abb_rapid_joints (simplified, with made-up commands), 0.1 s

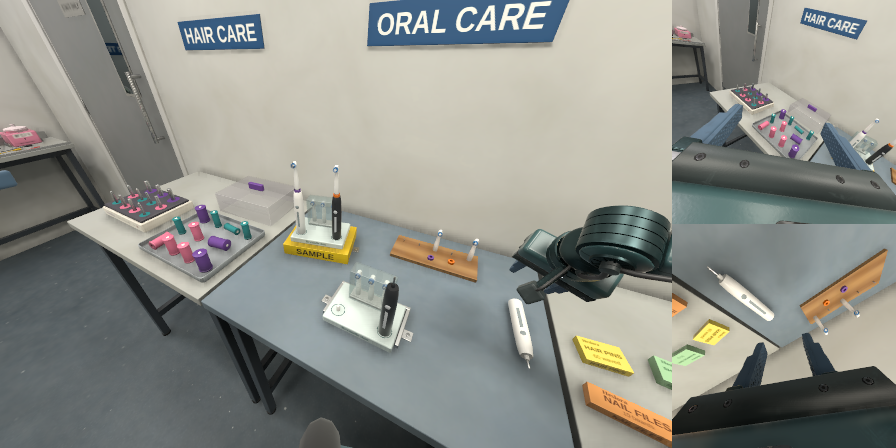R joints 127 85 -128 132 -122 80 -80, 417 -394 180, 49 -28 -83, 72 66 20, 50. L joints 6 49 48 133 -125 79 15, 413 464 392, 97 11 -19, 12 -99 4, 110. Torso joints 375. Base. Head -3 34. Camera 117 -5 521, 82 -4 -57, -5 -100 0
T_ROB_R: MoveAbsJ [127.3,85.0,-128.1,131.6,-121.8,79.5,-79.5], v10, fine, tool0;
T_ROB_R: g_MoveTo 50.1;
T_ROB_L: MoveAbsJ [6.2,49.2,48.0,133.4,-124.9,79.2,14.9], v10, fine, tool0;
T_ROB_L: g_MoveTo 110.0;
Set_torso [374.6];
Set_base [0.0,0.0,0.0];
Set_head [-3.0,34.4];

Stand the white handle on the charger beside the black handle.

T_ROB_R: MoveAbsJ [123.4,88.2,-130.2,128.9,-126.2,73.6,-91.3], v300, fine, tool0;
Set_base [0.1,-0.1,0.0];
